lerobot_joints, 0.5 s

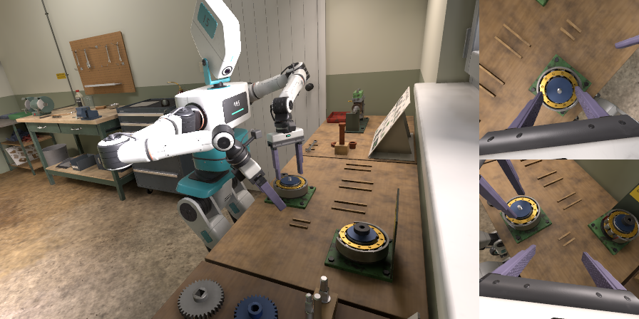R joints 77 90 -75 124 -81 62 -16, 416 -304 916, 33 38 -87, 75 -67 0, 119. L joints 109 -1 -106 91 -75 70 46, 398 -91 897, 8 -7 -99, -67 -74 0, 82. Torso joints 309. Base. Camera 755 -1018 1363, -49 79 -36, 87 48 -12
{"right_j1.pos": 76.8, "right_j2.pos": 89.9, "right_j3.pos": -75.3, "right_j4.pos": 123.7, "right_j5.pos": -80.8, "right_j6.pos": 62.3, "right_j7.pos": -16.3, "right_grip.pos": 93, "left_j1.pos": 108.8, "left_j2.pos": -0.9, "left_j3.pos": -105.5, "left_j4.pos": 91.4, "left_j5.pos": -75.2, "left_j6.pos": 70.4, "left_j7.pos": 46.4, "left_grip.pos": 64, "t1.pos": 308.8, "forward.pos": 0.0, "left.pos": 0.0, "turn_left.pos": 0.0}

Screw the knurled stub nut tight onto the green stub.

{"right_j1.pos": 76.9, "right_j2.pos": 89.9, "right_j3.pos": -75.3, "right_j4.pos": 123.7, "right_j5.pos": -80.8, "right_j6.pos": 62.5, "right_j7.pos": -16.3, "right_grip.pos": 93, "left_j1.pos": 115.6, "left_j2.pos": 5.3, "left_j3.pos": -109.1, "left_j4.pos": 104.0, "left_j5.pos": -71.2, "left_j6.pos": 69.0, "left_j7.pos": 88.2, "left_grip.pos": 49, "t1.pos": 308.1, "forward.pos": 0.0, "left.pos": 0.0, "turn_left.pos": 0.0}
